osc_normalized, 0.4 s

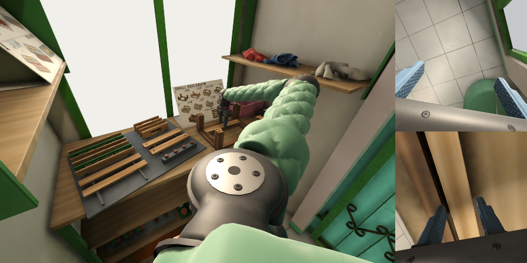R 224 -1099 45, 0 -1 -100, -74 67 0, 47. L 457 465 51, 6 17 -98, 25 -96 -15, 110. Base. Head -72 34. Camera 82 -88 659, 26 -78 -56, -95 -31 0

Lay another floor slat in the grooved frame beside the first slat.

[0.014, 0.020, 0.599, 0.004, 0.002, 0.000, 0.15, -0.002, 0.002, 0.000, 0.000, 0.000, 0.000, -1.00, 0.000, 0.000, 0.000, 0.000, 0.000]
